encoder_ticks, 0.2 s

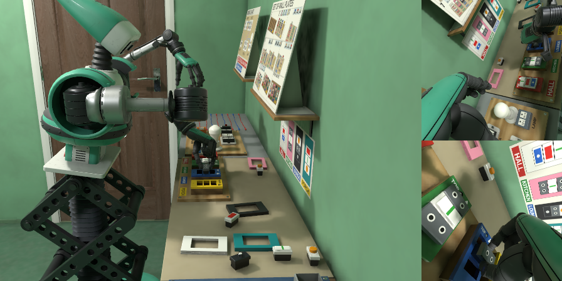R joints 100 5 -106 111 54 -110 93, 395 13 66, 3 -50 -87, 100 4 1, 9, tips 16 29 124, 16 62 125, 6 45 63, -10 43 56, -22 42 51. L joints 100 113 -60 124 125 -82 -27, 320 369 302, 2 0 -100, -71 70 -1, 96, tips 15 12 123, 21 -106 124, 4 -106 125, -13 -107 122, -28 -104 102. Torso joints 218. Base. Camera 369 -1270 546, 3 96 -29, 100 -3 0
3188,2103,838,3312,2662,801,3112,9,16,29,124,16,62,125,6,45,63,-10,43,56,-22,42,51,3189,3336,1361,3460,3472,1117,1736,96,15,12,123,21,-106,124,4,-106,125,-13,-107,122,-28,-104,102,218,0,0,2048

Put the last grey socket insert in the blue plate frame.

3182,2101,832,3308,2656,805,3114,0,17,40,121,17,51,122,6,45,63,-10,43,56,-22,42,51,3190,3336,1361,3460,3472,1117,1736,96,15,12,123,21,-106,124,4,-106,125,-13,-107,122,-28,-104,102,218,0,0,2048
